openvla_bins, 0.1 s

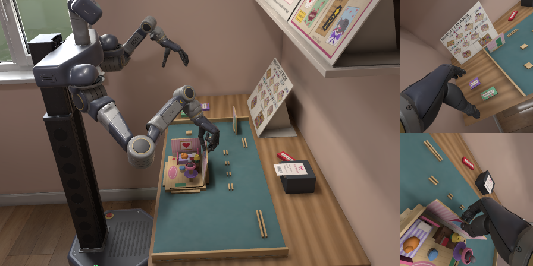R 28 62 1459, -12 97 23, 99 11 5, 0, tips 15 38 124, 24 53 126, 6 54 125, -10 43 56, -22 42 51. L -130 -354 1870, 4 87 49, -100 5 0, 96, tips 15 12 123, 21 -106 124, 4 -106 125, -13 -107 122, -28 -104 102. Base. Camera 1697, -4 -87 -49

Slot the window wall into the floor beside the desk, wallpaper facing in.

125 127 129 128 131 120 0 128 128 128 128 128 128 128 128 128 128 128 128 128 128 128 128 128 128 128 128 128 255 128 128 128 128 128 128 128 128 128 128 128 128 128 128 128 128 128 128
